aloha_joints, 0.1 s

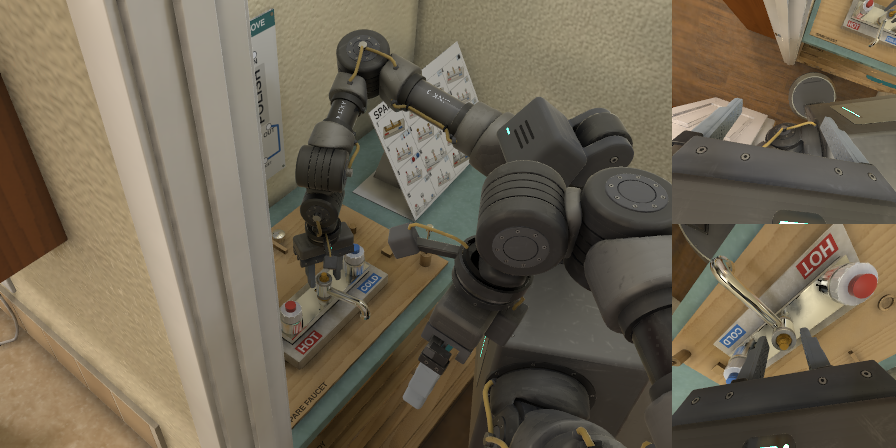R joints 105 30 -115 123 -69 1 55, 437 -211 121, 0 0 -100, 82 58 0, 45. L joints 14 143 67 130 -71 78 160, 196 244 553, 21 2 -98, -36 -93 -10, 110. Torso joints 754. Base. Camera 217 658 1129, 16 -70 -69, -98 -21 0
[0.247, 2.502, 1.177, 2.277, -1.232, 1.356, 2.793, 1.00, 1.825, 0.526, -2.010, 2.152, -1.198, 0.014, 0.967, 0.40, 0.754, 0.000, 0.000, 0.000]

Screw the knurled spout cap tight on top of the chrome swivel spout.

[0.247, 2.502, 1.177, 2.277, -1.231, 1.356, 2.794, 1.00, 1.834, 0.530, -2.007, 2.152, -1.201, 0.024, 0.950, 0.41, 0.754, 0.000, 0.000, 0.000]
